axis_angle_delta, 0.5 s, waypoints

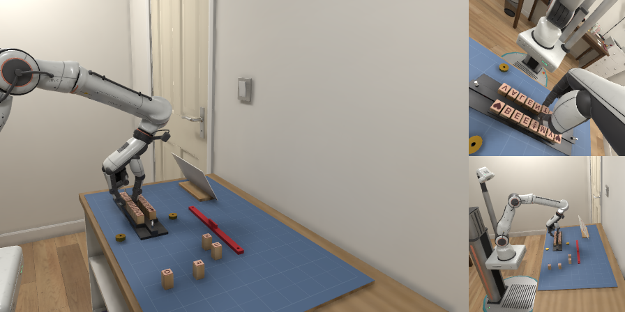R 483 187 60, 9 1 -100, -99 -8 -10, 6, tips 21 46 176, 22 83 178, 9 64 89, -14 61 80, -31 59 72. Base. Camera 344 -891 489, 41 87 -26, 91 -42 3

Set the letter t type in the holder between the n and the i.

position: 0.0 0.0 -0.2; gripper: 1.1; thumb: 0.0 -0.4 0.0; index: -0.1 0.4 0.0; middle: 0.0 0.0 0.0; ring: 0.0 0.0 0.0; little: 0.1 0.0 0.0
base: 0.0 0.1 0.0
